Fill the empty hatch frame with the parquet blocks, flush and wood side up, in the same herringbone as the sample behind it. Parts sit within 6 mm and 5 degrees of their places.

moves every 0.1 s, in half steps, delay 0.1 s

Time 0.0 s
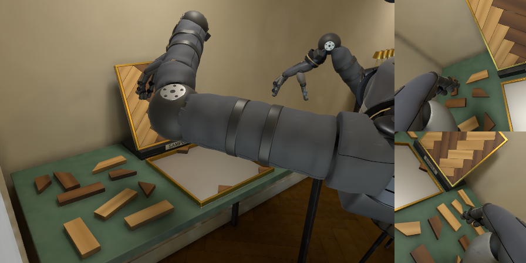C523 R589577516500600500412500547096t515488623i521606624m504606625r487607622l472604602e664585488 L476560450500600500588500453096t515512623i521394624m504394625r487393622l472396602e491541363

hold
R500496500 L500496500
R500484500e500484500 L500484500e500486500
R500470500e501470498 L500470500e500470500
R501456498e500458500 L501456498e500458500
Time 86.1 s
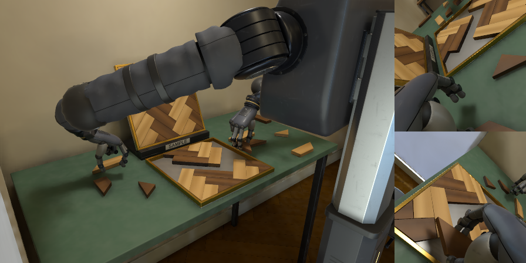C523 R544617492500600500433500426039t515519624i524573625m506573625r490542556l478542551e634550528 L429622457500600500421500438051t515486624i524421625m507420625r490460566l479461560e446546383

R500516500500428500500 L475516468
R500528500499432499500 L486514476
R500530500500448500500 L492512482
R500526500500468500500 L494510483
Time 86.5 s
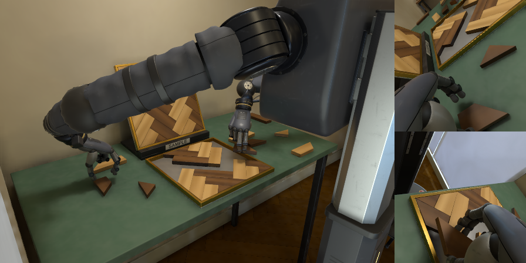C523 R543620492500600500472500404039t515519624i524573625m506573625r490542556l478542551e622553530 L425625451500600500421500438051t515486624i524421625m507420625r490460566l479461560e446546382

R501516499500486500500 L497506489
hold
Rt500515497r500501500
hold
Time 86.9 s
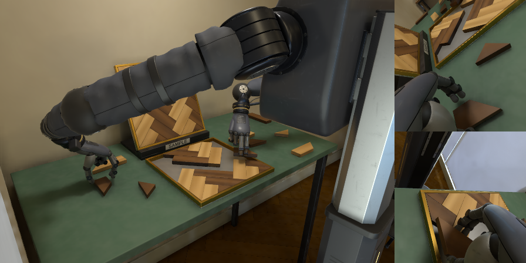C523 R543624492500600500487500401039t515519624i524573625m506573625r490542556l478542551e618555530 L424626449500600500421500438051t515486624i524421625m507420625r490460566l479461560e447547381

R501502501
R501506501
R501510499501498499500
R501512499
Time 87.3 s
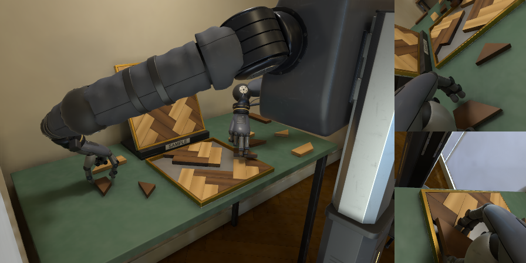C523 R544625492500600500486500401039t514519624i524573625m506573625r490543556l478542551e618555529 L424626449500600500421500438051t515486624i524421625m507420625r490460566l479461560e447547381

R500512500500500500500
R501508499
R503502497t501511498i500495499m500494498
Rt500504500i500498500m500498500
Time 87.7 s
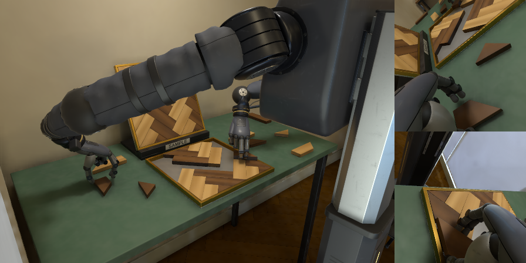C523 R544627492500600500487500401039t514519624i524573625m506573625r490543556l478542551e617556529 L424626449500600500421500438051t515486624i524421625m507420625r490460566l479461560e447547381

R500502500t500499500i500501500m500501500
Rt500498500i500502500m500502500
R500500500t500497500i500503500m500503500
R500492500t500496500i500504500m500504500
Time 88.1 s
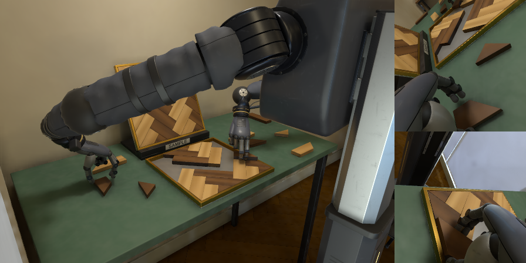C523 R544627492500600500487500401044t514517624i524575625m506575625r490543556l478542551e617557529 L424626449500600500421500438051t515486624i524421625m507420625r490460566l479461560e447547381

R503484500t500497500i500504500m500504500r500499502l500499501
R518472501500494500500t501499500r500500504l501497503
R538464506500484500500r500499504l500499504
R566462528500470500500l501499503
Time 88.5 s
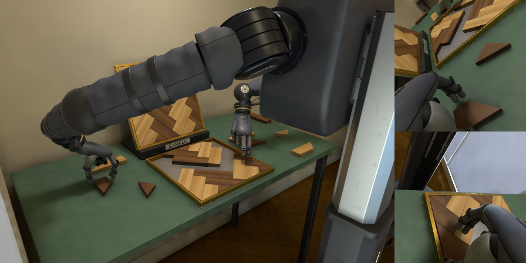C523 R546623492500600500490500400051t514514624i524579625m506579625r490543559l478540553e619555529 L424626449500600500421500438051t515486624i524421625m507420625r490460566l479461560e447547381

R584468556500460500500r500497504l500501504
R572486588500454500500r500498504l501499504
R544508611500452500500r500499504l501499504
R515528623499452499500e462494511
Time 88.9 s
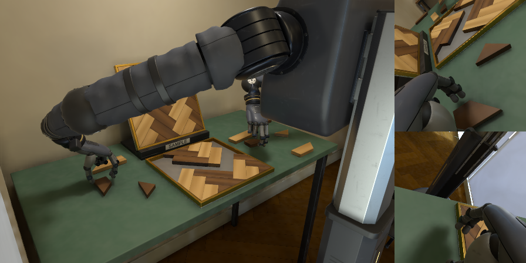C523 R560618503499600501515501401051t515514624i524579625m506580625r490540563l478540557e627548531 L424626449500600500421500438051t515486624i524421625m507420625r490460566l479461560e447547381

R498536620500454497500r500500502
R492534591501464499500
R494528557501478499500 L500500500
R497518527501488499500
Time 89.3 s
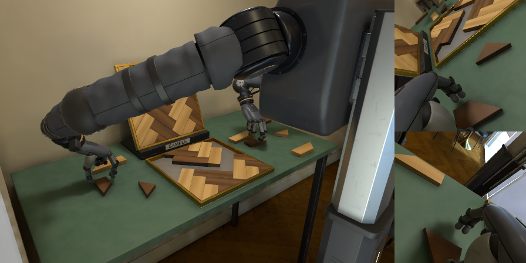C523 R562625527500600499547500412051t515514624i524579625m506580625r490540566l479539560e618548533 L424626449500600500421500438051t515486624i524421625m507420625r490460566l479461560e447547381

hold
hold
hold
R500512500501502501500
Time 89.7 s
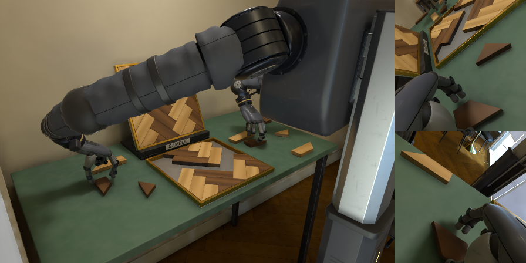C523 R561626529500600500550500413051t515514624i524579625m506580625r490540566l479539560e615549533 L424626449500600500421500438051t515486624i524421625m507420625r490460566l479461560e447547381

R500524500t500504500i500496500m500496500
R500526500t500512500i500488500m500488500
R499520501t500512500m500488500
R500512500t500502500i499500500m500500499r500500499
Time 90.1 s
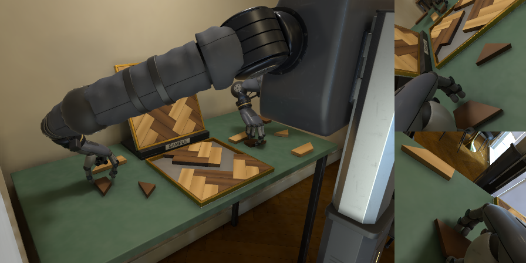C523 R561630529500600500549500413040t515518625i524573626m507574626r490540566l479539560e615550532 L424626449500600500421500438051t515486624i524421625m507420625r490460566l479461560e447547381

Rt501509498i499499499m500499498r500501498l500501498
Rt502515497i499497499m500497498r500500497l501500497
Ri499494499m499495499r500500497l501500497
R500496500t501514497i499491498m499492498r500500497l501500497
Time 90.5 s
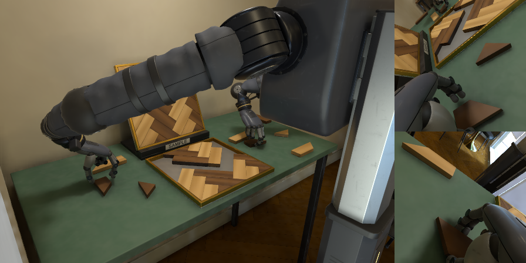C523 R561631529500600500549501413040t515520624i524574625m507575625r490540564l479539558e614551532 L424626449500600500421500438051t515486624i524421625m507420625r490460566l479461560e447547381

R500490500r500500497
R500476500r500500497l500500498
R497464497500502500500t501515497r500500497l500500498
R487458488500510500500
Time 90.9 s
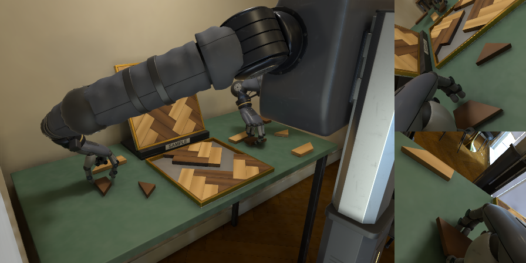C523 R561628529500600500549500413039t515519624i523573625m506573625r490540560l479539554e615550532 L424626449500600500421500438051t515486624i524421625m507420625r490460566l479461560e447547381

R471458473500520500500i500493499r500501498l500501498
R443460447500538500500e492494503
R418468424500556500500e483504501
R407492412500564500500m500493499r500501499l500501499e476520494
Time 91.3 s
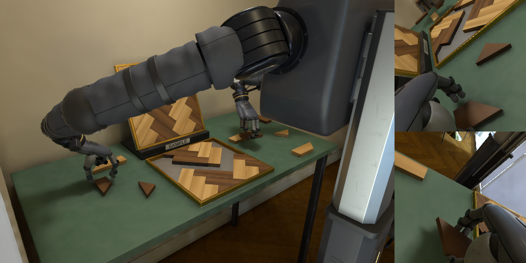C523 R552619521500600501530501404039t515519624i524574625m506574625r490541558l479540552e615548533 L424626449500600500421500438051t515486624i524421625m507420625r490460566l479461560e447547381

R409518413500562500500
R431528433499548501500
R456526459499530501500t500515497m500493498r499501499l500501499
R479516481499514501500
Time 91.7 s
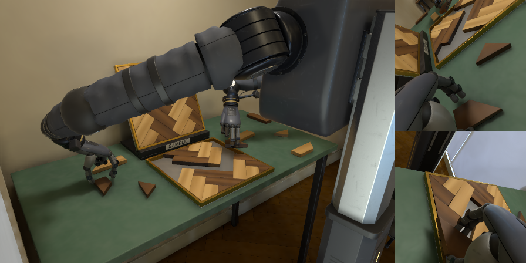C523 R536622506501600500491501400039t515519624i524574625m506574626r490541557l478541551e610554531 L424626449500600500421500438051t515486624i524421625m507420625r490460566l479461560e447547381

hold
hold
hold
R503506500
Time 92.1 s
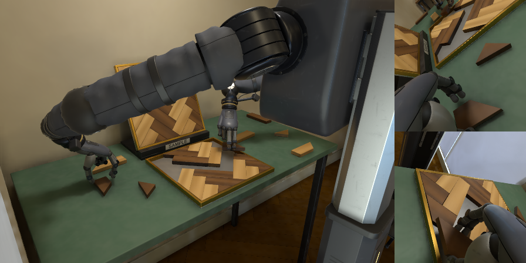C523 R534624504500600500487500401039t514520624i524574625m506574625r490542556l478542551e609555530 L424626449500600500421500438051t515486624i524421625m507420625r490460566l479461560e447547381

R503514500
R503514500
R500510500
R500506500
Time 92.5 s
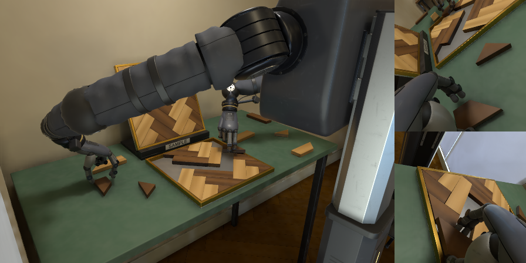C523 R535626504500600500487500401039t514520624i524574625m506574625r490542556l478542551e609556530 L424626449500600500421500438051t515486624i524421625m507420625r490460566l479461560e447547381

R500502500500502500500t501511498i499494499m500495498r500501500
R500500500t500504500i500498500m500498500
R500502500t500499500i500501500m500501500r500499500
Rt500498500i500502500m500502500r500499500
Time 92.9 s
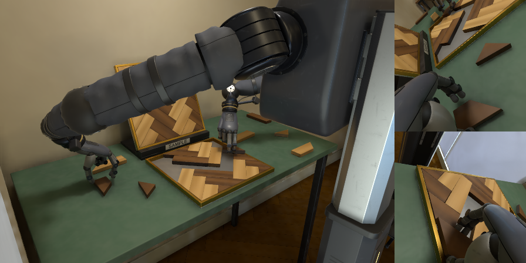C523 R534627504500600500486500401041t514518624i524574625m507574626r490543556l478542551e609557530 L424626449500600500421500438051t515486624i524421625m507420625r490460566l479461560e447547381

R500500500t500497500i500503500m500503500
R500492500t500496500i500504500m500504500
R501484501500498500500m500504500r500499502l500499501
R506472514500490500500t501498500r500498503l501497503
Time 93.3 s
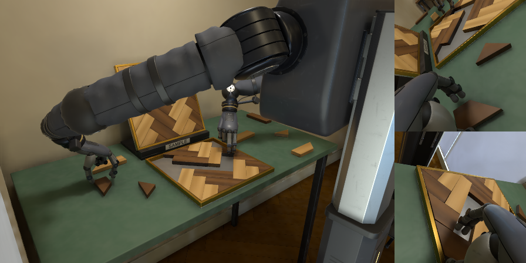C523 R534627504500600500486500401047t514516624i524577625m507578626r490542556l478542551e609557530 L424626449500600500421500438051t515486624i524421625m507420625r490460566l479461560e447547381

R514464532500480500500i500501500r500499506l500499504
R524462563500462500500l501499503
R536468588500444500500r500500503l500501504
R541486600500436500500r500500502l501499504e474470514
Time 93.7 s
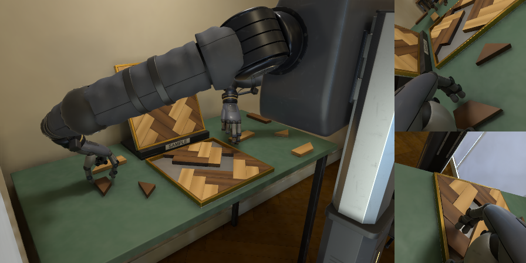C523 R538619514500600500507500400051t515514624i524579625m507580626r490540562l478540555e608553532 L424626449500600500421500438051t515486624i524421625m507420625r490460566l479461560e447547381

R542508602501434499500r500500502l501499504e466476510
R541526603501434499500r500500502e461486504
R541536597501438499500r500500502l500500501
R531536575501452499500
